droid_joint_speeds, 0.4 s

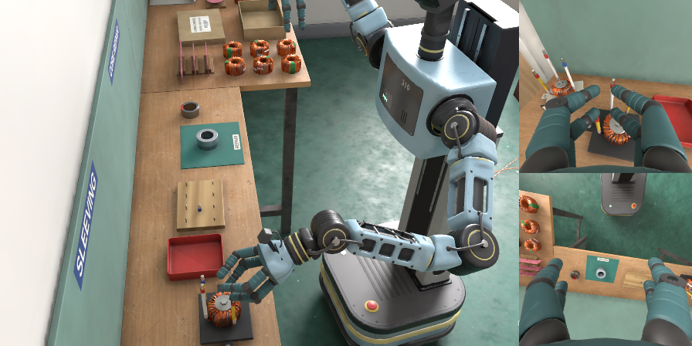R joints -24 147 68 81 -39 115 139, 366 -180 1193, 0 0 -100, 0 100 0, 112, tips 19 -66 131, 19 66 131, -19 66 131, -19 -66 131. L joints 38 58 -24 94 43 -45 112, 671 401 947, 92 1 -39, 0 -100 -2, 14, tips 19 15 131, 19 -15 131, -19 -16 130, -19 15 131. Torso joints 561. Base. Camera 792 1030 1817, -21 -71 -67, -96 29 -1

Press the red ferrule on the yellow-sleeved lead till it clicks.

[0.01, -0.02, 0.00, 0.02, 0.00, 0.00, 0.01, 0.00, 0.000, 0.000, 0.000, 0.000, 0.000, 0.000, 0.000, 0.000, 0.000, 0.000, 0.000, 0.000, 0.16, 0.05, 0.04, 0.10, 0.10, -0.23, -0.02, 0.87, 0.000, 0.000, 0.000, 0.000, 0.000, 0.000, 0.000, 0.003, 0.003, 0.000, 0.000, 0.000, 0.000, 0.000, 0.000, 0.000]
